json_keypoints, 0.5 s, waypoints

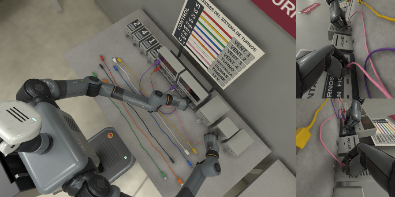R 667 -372 864, 70 -4 -71, 30 92 25, 0, tips 14 35 123, 24 55 124, 6 45 63, -14 43 57. L 672 -119 864, 70 2 -71, -28 93 -24, 0, tips 14 -36 122, 24 -55 124, 6 -45 63, -14 -43 57. Base. Camera 289 -246 1982, 18 24 -95, 80 -60 0
{"right": {"points": [582.7, -367.5, 949.2, 663.9, -381.0, 861.3, 669.9, -362.5, 866.3], "thumb": [14.1, 35.5, 122.5], "index": [24.2, 55.2, 124.3], "middle": [5.6, 44.9, 63.4], "ring": [-13.6, 43.0, 56.6]}, "left": {"points": [587.3, -121.6, 949.1, 668.8, -109.4, 861.3, 674.4, -128.0, 866.1], "thumb": [13.6, -35.7, 122.4], "index": [24.2, -55.1, 124.2], "middle": [5.6, -45.1, 63.5], "ring": [-13.6, -43.0, 56.5]}, "base": [0.0, 0.0, 0.000]}

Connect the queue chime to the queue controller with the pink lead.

{"right": {"points": [592.7, -368.9, 947.3, 673.9, -382.3, 859.3, 680.0, -362.9, 864.5], "thumb": [19.4, 54.7, 115.7], "index": [22.8, 37.6, 116.4], "middle": [5.6, 45.0, 63.5], "ring": [-13.5, 43.1, 56.6]}, "left": {"points": [598.3, -120.1, 946.8, 679.5, -107.9, 858.7, 685.0, -126.8, 863.5], "thumb": [18.6, -55.2, 114.9], "index": [22.3, -37.8, 116.4], "middle": [5.6, -45.1, 63.4], "ring": [-13.5, -43.1, 56.5]}}
